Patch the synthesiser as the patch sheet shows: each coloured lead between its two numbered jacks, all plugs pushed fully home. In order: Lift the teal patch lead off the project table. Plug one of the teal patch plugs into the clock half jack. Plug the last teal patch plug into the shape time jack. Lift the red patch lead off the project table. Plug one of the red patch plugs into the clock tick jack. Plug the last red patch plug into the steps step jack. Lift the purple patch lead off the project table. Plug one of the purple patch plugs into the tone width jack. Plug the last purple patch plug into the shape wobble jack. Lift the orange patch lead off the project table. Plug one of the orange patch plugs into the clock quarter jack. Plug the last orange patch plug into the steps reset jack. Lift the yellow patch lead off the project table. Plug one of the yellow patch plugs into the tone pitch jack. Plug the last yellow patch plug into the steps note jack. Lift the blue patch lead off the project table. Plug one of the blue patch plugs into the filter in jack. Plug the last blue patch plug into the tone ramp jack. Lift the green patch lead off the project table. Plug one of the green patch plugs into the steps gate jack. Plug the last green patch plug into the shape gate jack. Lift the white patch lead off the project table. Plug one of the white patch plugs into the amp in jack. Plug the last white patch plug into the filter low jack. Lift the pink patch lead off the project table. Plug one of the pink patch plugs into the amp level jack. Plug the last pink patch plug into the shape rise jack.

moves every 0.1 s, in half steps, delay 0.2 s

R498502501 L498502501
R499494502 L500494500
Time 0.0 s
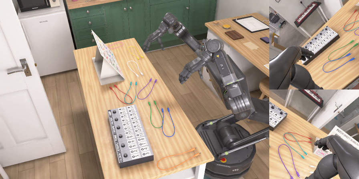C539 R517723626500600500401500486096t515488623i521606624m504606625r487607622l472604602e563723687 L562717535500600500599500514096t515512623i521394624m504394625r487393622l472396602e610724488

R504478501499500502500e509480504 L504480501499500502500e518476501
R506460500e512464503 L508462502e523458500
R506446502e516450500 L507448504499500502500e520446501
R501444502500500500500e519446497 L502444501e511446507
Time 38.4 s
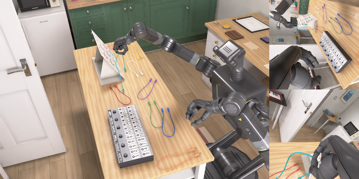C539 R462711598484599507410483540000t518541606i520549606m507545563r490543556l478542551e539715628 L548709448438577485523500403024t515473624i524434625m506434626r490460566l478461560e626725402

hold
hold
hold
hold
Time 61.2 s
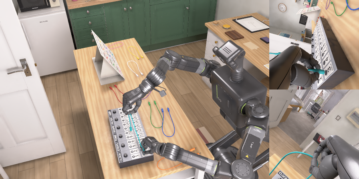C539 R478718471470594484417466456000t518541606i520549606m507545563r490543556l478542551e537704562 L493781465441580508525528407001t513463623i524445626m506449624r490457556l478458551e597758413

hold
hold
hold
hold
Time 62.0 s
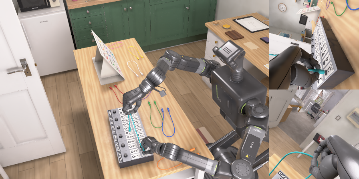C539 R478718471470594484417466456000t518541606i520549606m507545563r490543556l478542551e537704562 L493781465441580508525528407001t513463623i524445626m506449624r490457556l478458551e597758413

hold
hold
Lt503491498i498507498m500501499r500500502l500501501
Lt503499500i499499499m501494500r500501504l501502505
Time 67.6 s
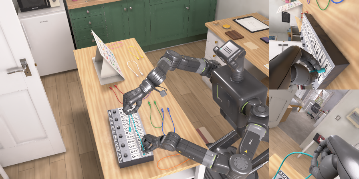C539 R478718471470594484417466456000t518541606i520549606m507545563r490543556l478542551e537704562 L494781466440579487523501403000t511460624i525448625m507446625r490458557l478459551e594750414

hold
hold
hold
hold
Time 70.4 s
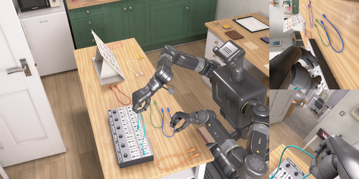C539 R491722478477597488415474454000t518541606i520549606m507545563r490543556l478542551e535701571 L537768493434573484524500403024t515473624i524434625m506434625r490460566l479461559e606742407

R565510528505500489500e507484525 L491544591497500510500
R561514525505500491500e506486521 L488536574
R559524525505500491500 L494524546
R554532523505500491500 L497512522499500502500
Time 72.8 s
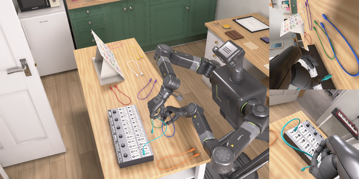C539 R512760503500600500412500452000t518541606i520549606m507545563r490543556l478542551e529713595 L524779515429568482524499403024t515473624i524434625m506434625r490460566l479461559e581751425

hold
hold
hold
hold
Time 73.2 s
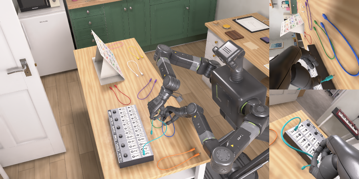C539 R512761503500600500412500452000t518541606i520549606m507545563r490543556l478542551e528714595 L524779515429568482524499403024t515473624i524434625m506434625r490460566l479461559e581751425

hold
R501502498 L502502501
hold
hold
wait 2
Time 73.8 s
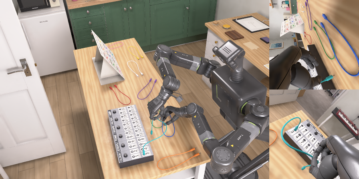C539 R512761503500600500412500452000t518541606i520549606m507545563r490543556l478542551e528714595 L524779515429568482524499403024t515473624i524434625m506434625r490460566l479461559e581751425

L487512496503500503500
L472524489505500504500
L455536482508502507500
L448538480512502510500
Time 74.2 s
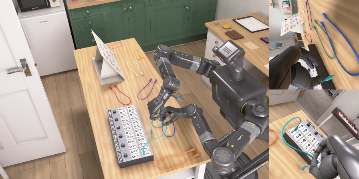C539 R512761503500600500412500452000t518541606i520549606m507545563r490543556l478542551e528714595 L522781514428568483524500403024t515473624i524434625m506434625r490460566l479461559e581752425

L448540480512500510500
L454536486508500507500
L463530491
L472524496501500502500
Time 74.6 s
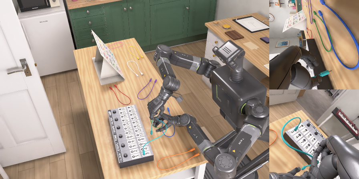C539 R512761503500600500412500452000t518541606i520549606m507545563r490543556l478542551e528714595 L512788510425565488523509403024t515473624i524434625m506434625r490460566l479461559e586760423

L482518499
L488514498
hold
hold
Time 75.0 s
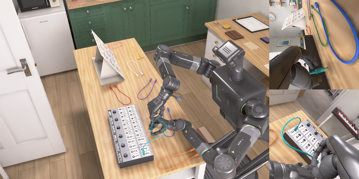C539 R512761503500600500412500452000t518541606i520549606m507545563r490543556l478542551e528714595 L506793509424564488523510403024t515473624i524434625m506434625r490460566l479461559e586763424

L501500502
hold
hold
hold
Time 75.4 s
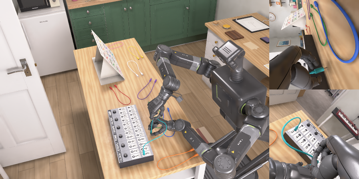C539 R512761503500600500412500452000t518541606i520549606m507545563r490543556l478542551e528714595 L505793509424564488523510403024t515473624i524434625m506434625r490460566l479461559e586763424

hold
hold
hold
L498502501
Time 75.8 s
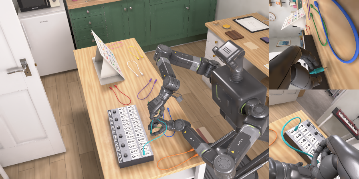C539 R512761503500600500412500452000t518541606i520549606m507545563r490543556l478542551e528714595 L505793509424564488523510403024t515473624i524434625m506434625r490460566l479461559e585763424

L491500503
hold
hold
hold
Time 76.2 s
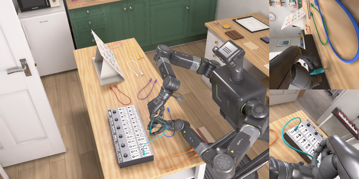C539 R512761503500600500412500452000t518541606i520549606m507545563r490543556l478542551e528714595 L504793509424564488523510403024t515473624i524434625m506434625r490460566l479461559e585763424

hold
hold
hold
hold
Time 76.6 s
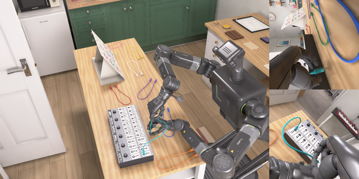C539 R512761503500600500412500452000t518541606i520549606m507545563r490543556l478542551e528714595 L504793510424564488523510403024t515473624i524434625m506434625r490460566l479461559e585763425

hold
hold
hold
R498500499 L522486503e502484492
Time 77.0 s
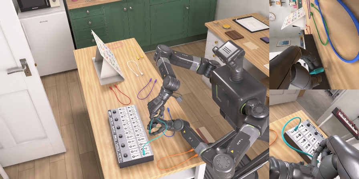C539 R512761503500600500412500452000t518541606i520549606m507545563r490543556l478542551e528714595 L504793510424564488523510403024t515473624i524434625m506434625r490460566l479461559e585763425

R494498500 L542468505
R492498500 L555458506
R492498500 L550462507
R494498498 L532478504
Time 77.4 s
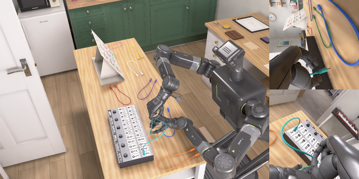C539 R511761503500600500412500452000t518541606i520549606m507545563r490543556l478542551e528714595 L509789510424564488523510403024t515473624i524434625m506434625r490460566l479461559e585761423

R498500499
hold
hold
L501500502499502502500
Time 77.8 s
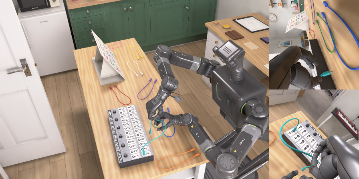C539 R510760503500600500412500452000t518541606i520549606m507545563r490543556l478542551e528714594 L515785511424564488523510403024t515473624i524434625m506434625r490460566l479461559e587759422

hold
hold
hold
hold
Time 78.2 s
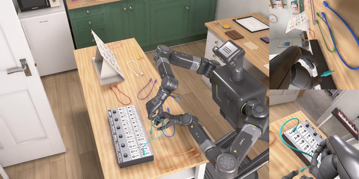C539 R510760503500600500412500452000t518541606i520549606m507545563r490543556l478542551e528714594 L514784511423563489522510403024t515473624i524434625m506434625r490460566l479461559e587759421

hold
hold
hold
hold
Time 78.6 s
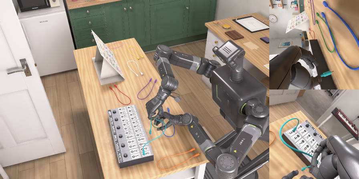C539 R510760503500600500412500452000t518541606i520549606m507545563r490543556l478542551e528714594 L514784511423563489522510403024t515473624i524434625m506434625r490460566l479461559e587759421

hold
hold
hold
hold
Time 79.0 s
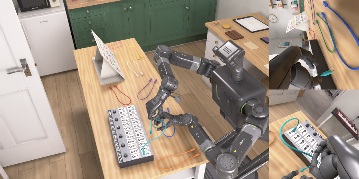C539 R510760503500600500412500452000t518541606i520549606m507545563r490543556l478542551e528714594 L514784511423563489522510403024t515473624i524434625m506434625r490460566l479461559e587759421

hold
hold
hold
hold
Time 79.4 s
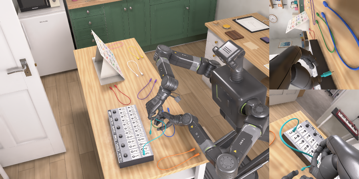C539 R510760503500600500412500452000t518541606i520549606m507545563r490543556l478542551e528714594 L514784511423563489522510403024t515473624i524434625m506434625r490460566l479461559e587759421

hold
hold
hold
hold
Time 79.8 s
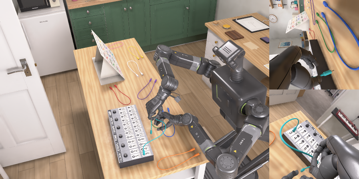C539 R510760503500600500412500452000t518541606i520549606m507545563r490543556l478542551e528714594 L514784511423563489522510403024t515473624i524434625m506434625r490460566l479461559e587759421

hold
hold
hold
hold
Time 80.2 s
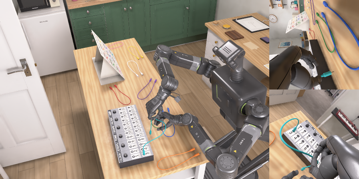C539 R510760503500600500412500452000t518541606i520549606m507545563r490543556l478542551e528714594 L514784511423563489522510403024t515473624i524434625m506434625r490460566l479461559e587759421

hold
hold
hold
hold
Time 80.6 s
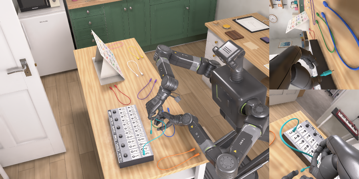C539 R510760503500600500412500452000t518541606i520549606m507545563r490543556l478542551e528714594 L514784511423563489522510403024t515473624i524434625m506434625r490460566l479461559e587759421

hold
hold
hold
hold
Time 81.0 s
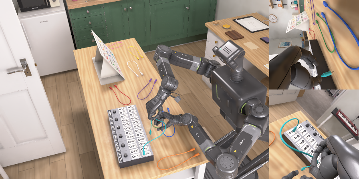C539 R510760503500600500412500452000t518541606i520549606m507545563r490543556l478542551e528714594 L514784511423563489522510403024t515473624i524434625m506434625r490460566l479461559e587759421

hold
hold
hold
hold
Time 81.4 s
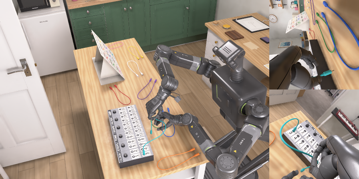C539 R510760503500600500412500452000t518541606i520549606m507545563r490543556l478542551e528714594 L514784511423563489522510403024t515473624i524434625m506434625r490460566l479461559e587759421

hold
hold
hold
hold
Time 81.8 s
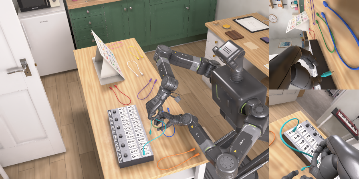C539 R510760503500600500412500452000t518541606i520549606m507545563r490543556l478542551e528714594 L514784511423563489522510403024t515473624i524434625m506434625r490460566l479461559e587759421

hold
hold
hold
R502504501
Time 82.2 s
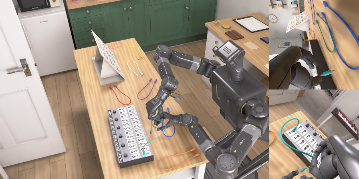C539 R510760503500600500412500452000t518541606i520549606m507545563r490543556l478542551e528714594 L514784511423563489522510403024t515473624i524434625m506434625r490460566l479461559e587759421

R502506501
R502508501
R502508501e501496502
hold
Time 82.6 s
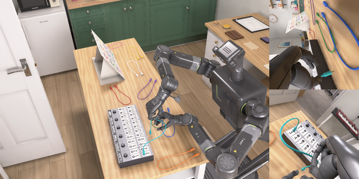C539 R510761503500600500412500452000t518541606i520549606m507545563r490543556l478542551e528714594 L514784511423563489522510403024t515473624i524434625m506434625r490460566l479461559e587759421

R502502501
hold
hold
hold
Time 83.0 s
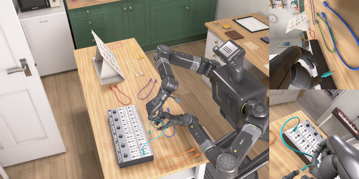C539 R510762503500600500412500452000t518541606i520549606m507545563r490543556l478542551e528714594 L514784511423563489522510403024t515473624i524434625m506434625r490460566l479461559e587759422

L495506496499506502500
L487512494497516503500
L478520491492526506500
L474524490491530508500
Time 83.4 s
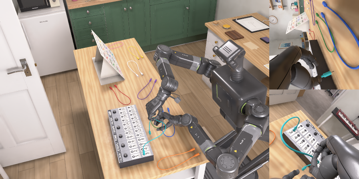C539 R510762503500600500412500452000t518541606i520549606m507545563r490543556l478542551e528714594 L513785511422563491519510402024t515473624i524434625m506434625r490460566l479461559e587759421

L474524490494526506500
L475522494495518503500
L475520499498510501500
L477518501
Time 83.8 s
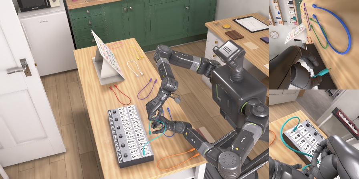C539 R510762503500600500412500452000t518541606i520549606m507545563r490543556l478542551e528714594 L508789509419559502500505400024t515473624i524434625m506434625r490460566l479461559e588753419

L483516501
L489512503
hold
L499502502
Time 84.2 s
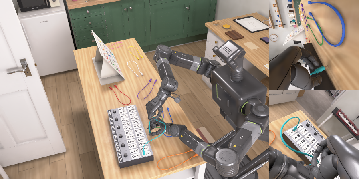C539 R510762503500600500412500452000t518541606i520549606m507545563r490543556l478542551e528714594 L503793509419559504498504400024t515473624i524434625m506434625r490460566l479461559e585750421

hold
hold
Lt500497500i500503500m500503500
Lt500495500i500505500m500505500
Lm500505500
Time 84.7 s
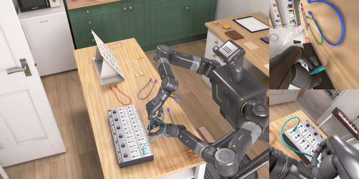C539 R510762503500600500412500452000t518541606i520549606m507545563r490543556l478542551e528714594 L503793509419559504498504400024t515473624i524434625m506434625r490460566l479461559e585750422

Lt500496500i500505500m500505500
Lt500496500i500505500m500505500
Lt500496500i500505500m500505500
Lt500496500m500505500
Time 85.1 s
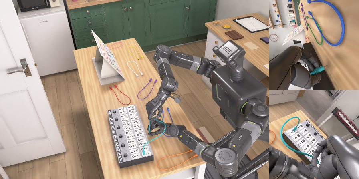C539 R510762503500600500412500452000t518541606i520549606m507545563r490543556l478542551e528714594 L503793509419559504498504400014t515468624i524439625m506439625r490460566l479461559e585750422

Lt500501500i500500499m500505500
Li500499500m500506500
Lt500495499i499503499m500501499
Lt501488497i499506499m500502498r500500498l500500498
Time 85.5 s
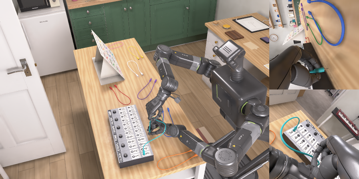C539 R510762503500600500412500452000t518541606i520549606m507545563r490543556l478542551e528714594 L503793509419559504498504400007t515466625i524442626m506445626r490460566l479461559e585750421

Lt501489498r500500497
Lt501493498l501500497
Lt501493498i499506498m500502499r500500497
Lt501491497i499507498m500503499r500500497l501499498
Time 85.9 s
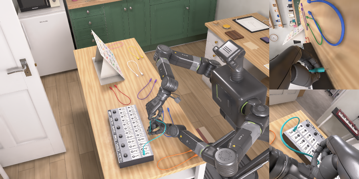C539 R510762503500600500412500452000t518541606i520549606m507545563r490543556l478542551e528714594 L503793509419559504498504400003t515463624i524442626m506447624r490460565l479461558e585750421

Li499508498l501500498
Lr500500497l500500498
Lt502491497l500500498
R499498502 L501498502m500502499r500499497l500500498
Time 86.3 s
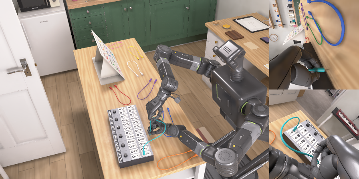C539 R510762503500600500412500452000t518541606i520549606m507545563r490543556l478542551e528714594 L503793509419559504498504400002t514462624i525442626m506449624r490460561l479460555e585750421

R491484508 L501480509502496499500
R482466518 L498456520507492496500r500499498l500499498
R468448528 L493438536510488495500
R457440539 L487428548512486493500r500499498
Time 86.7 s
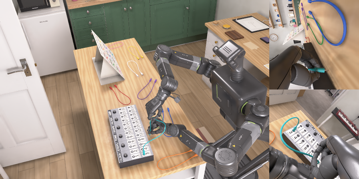C539 R509760503500600500412500452000t518541606i520549606m507545563r490543556l478542551e528714595 L502791509419559504499505400001t515462624i525442626m507449624r490459559l479460553e584750422

R447446551 L478434558514484494500
R437456554e510494535 L469446560514484494500
R424470542e505496516 L454462549514486494500t502490497i498508497m499502499r500499499l500499499
R414482522 L439474529512490495500
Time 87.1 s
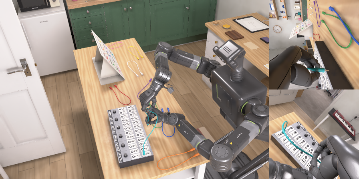C539 R500749510500600500412500452000t518541605i520549606m507545563r490543556l478542551e530712601 L499778518422562502509513401001t515462624i525442626m507449624r490458557l478459551e579749428

R410492500 L425486506507492498500t502489497r499499499
R407502488 L421498490504494499500t502488496i497509497m500503499
R405504483 L419500485507494498500t502487495i497510496m500503498e478472537
R409506483 L421502486507494498500t502487495
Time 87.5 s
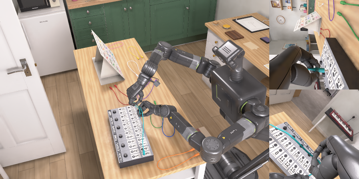C539 R482744516501600500412500452000t518541605i520549606m507545563r490543556l478542551e530712601 L487772525424565500517521404000t514461624i525442626m506450624r490458556l478458551e571747437

R417510485 L426504488504496499500m500503498
R429518486 L438512489504496501500m500503499
R459520490 L463518493
R489522495 L489520496
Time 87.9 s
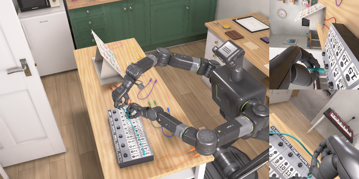C539 R463745512501600500412501452000t518541605i520549606m507545563r490543556l478542551e527716588 L470773522426567500522524405000t514460624i524442626m506451623r489457556l478458551e566743446

R502514499 L502512499t503489496i498509497m500502499
Lt502491498i498508498m500501500
hold
L504502499
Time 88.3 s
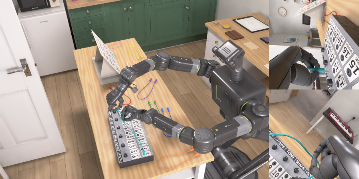C539 R457749511500600500412500452000t518541605i520549606m507545563r490543556l478542551e526719583 L464776521425566500522525406000t514461624i525442626m506451623r489457556l478458551e565745449

Lt502490497i498509497m500502499
hold
hold
hold
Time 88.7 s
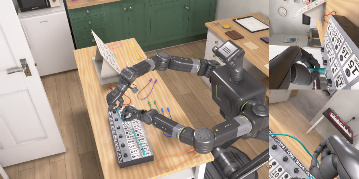C539 R457749511500600500412500452000t518541605i520549606m507545563r490543556l478542551e526719583 L464776521425566500522525406000t514461624i525442626m506450624r489457556l478458551e565745449

R504500499 L505500497
hold
R504500499
hold
hold
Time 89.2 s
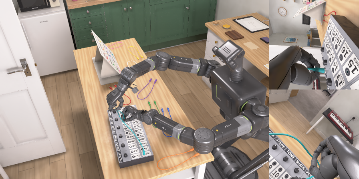C539 R457749511500600500412500452000t518541605i520549606m507545563r490543556l478542551e526719583 L465776521425566500522525406000t514461624i525442626m506451624r489457556l478458551e565745448

R502504499 L504500499503500497500
R502508499 L504502499506500494500
R502512499 L502506499507500492500
R502514499 L502508499507500492500
R502514501 L502506499506500494500
